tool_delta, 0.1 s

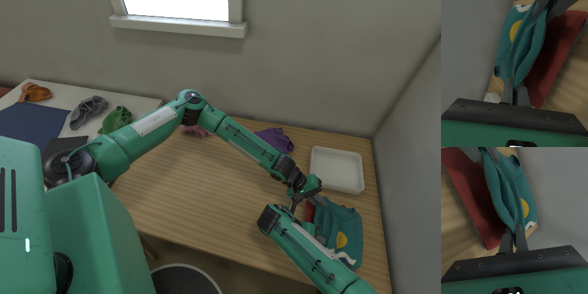R 278 778 242, 78 61 -9, 56 -76 -34, 7. L 316 777 364, 70 62 -36, -65 76 3, 8. Base. Camera 871, -4 77 64, 100 5 0

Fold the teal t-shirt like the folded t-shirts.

R497487501499500500499 L497514502502500500498 B500500500
